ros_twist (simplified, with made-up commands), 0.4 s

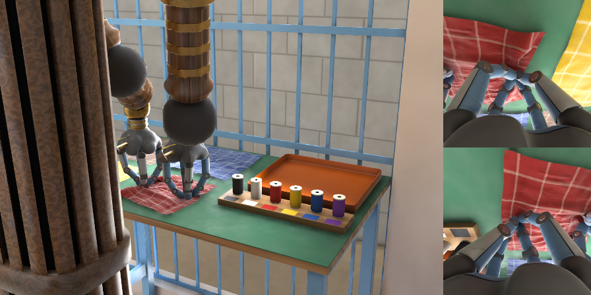R 465 65 1, 0 0 -100, 70 71 0, 0, tips 0 -7 183, 18 0 179, -1 7 183, -19 0 179. L 461 232 -1, 0 0 -100, -72 70 0, 0, tips 0 4 178, 15 0 167, 2 -15 174, -14 -6 180. Base. Camera -643 -750 618, 80 50 -33, 52 -85 -2

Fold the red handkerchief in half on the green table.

right_twist: {linear: {x: 0.000, y: 0.000, z: 0.000}, angular: {x: 0.00, y: 0.00, z: 0.00}}
right_gripper: {position: 0.000}
right_thumb: {thumb_x: 0.000, thumb_y: 0.000, thumb_z: 0.000}
right_index: {index_x: -0.012, index_y: 0.000, index_z: -0.002}
right_middle: {middle_x: 0.000, middle_y: 0.000, middle_z: 0.000}
right_ring: {ring_x: 0.012, ring_y: 0.000, ring_z: -0.002}
left_twist: {linear: {x: 0.000, y: 0.000, z: 0.000}, angular: {x: 0.00, y: 0.00, z: 0.00}}
left_gripper: {position: 0.000}
left_thumb: {thumb_x: 0.000, thumb_y: -0.009, thumb_z: 0.004}
left_index: {index_x: -0.003, index_y: 0.000, index_z: -0.001}
left_middle: {middle_x: 0.000, middle_y: 0.003, middle_z: -0.001}
left_ring: {ring_x: 0.003, ring_y: 0.002, ring_z: -0.001}
cmd_vel: {linear: {x: 0.000, y: 0.000}, angular: {z: 0.000}}
